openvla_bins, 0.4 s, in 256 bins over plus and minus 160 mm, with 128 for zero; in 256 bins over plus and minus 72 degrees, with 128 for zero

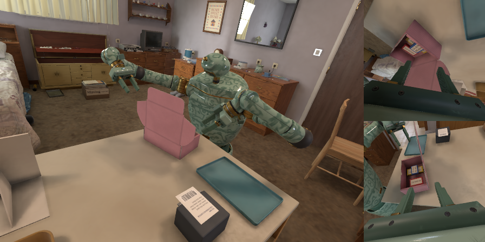R -243 -156 932, 55 83 -12, -60 29 -74, 50. L 103 23 843, -73 52 44, -12 54 -83, 62. Base. Camera 550, 13 -89 -45

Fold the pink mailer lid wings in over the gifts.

159 156 107 128 126 127 97 132 124 89 121 152 158 145 128 128 128
